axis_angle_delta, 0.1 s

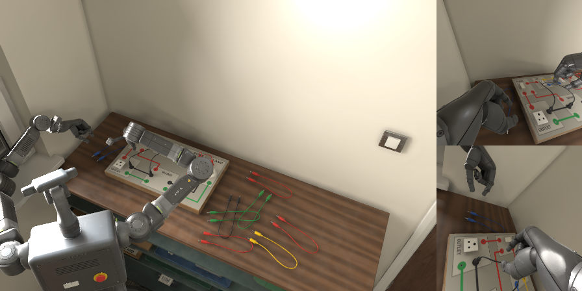R 513 -265 1014, 7 -6 -100, 99 12 6, 11, tips 15 28 124, 15 65 126, 6 44 74, -10 40 66, -21 39 60. L 614 -80 1014, -39 -52 -76, -78 63 -3, 12, tips 15 -28 125, 15 -65 126, 7 -44 74, -10 -40 66, -22 -39 60. Base. Camera -781 -261 2364, 65 -20 -74, -28 -96 2

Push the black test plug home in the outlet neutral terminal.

right position: 0.0 0.0 0.0; rotation: 0.63 -0.77 -0.04 0.1; gripper: 1.2; thumb: 0.0 0.0 0.1; index: 0.0 0.0 0.0; middle: 0.0 0.0 -0.1; ring: 0.0 0.0 0.0; little: -0.1 0.0 0.0
left position: 0.0 -0.1 0.0; rotation: 0.89 -0.06 -0.46 0.1; gripper: 1.1; thumb: 0.0 0.0 0.0; index: 0.0 0.0 0.0; middle: 0.0 0.0 0.0; ring: 0.0 0.0 -0.1; little: 0.0 0.0 0.0
base: 0.0 0.0 1.2
